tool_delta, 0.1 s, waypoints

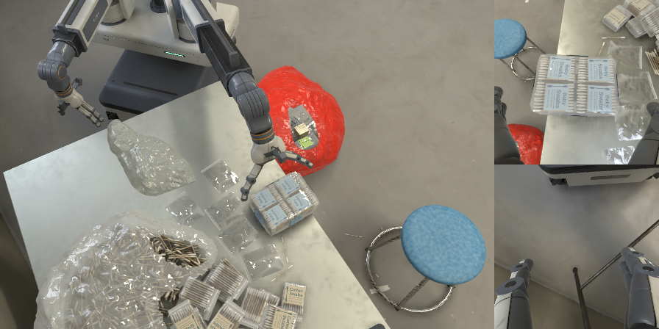R -609 1213 869, 0 100 0, 96 0 -27, 126, tips 0 -75 146, 12 74 147, -12 74 147. L 86 987 484, 28 84 -46, -86 0 -52, 126, tips 0 102 126, 12 -102 129, -12 -102 129. Camera 1597, 0 88 48, 100 0 0

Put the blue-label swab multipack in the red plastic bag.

R500500499 L499501515500499500500t500500500i500500500m500500500
